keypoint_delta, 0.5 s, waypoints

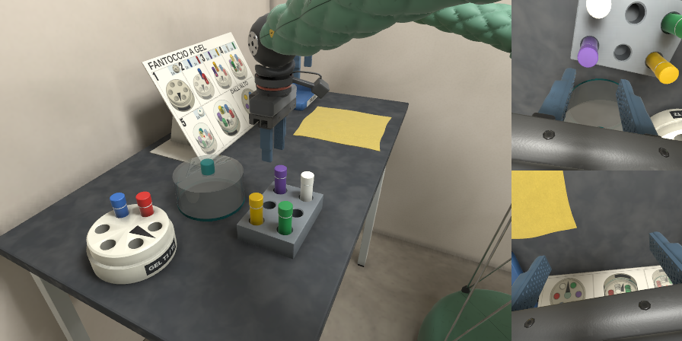R 115 245 889, 0 100 0, -37 0 -93, 110. L 27 327 600, -1 100 0, -47 0 -88, 46. Base. Camera 474, -1 53 85, 100 3 0

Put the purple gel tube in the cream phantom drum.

R500500500499501500499501500 L516511506502501500501501500
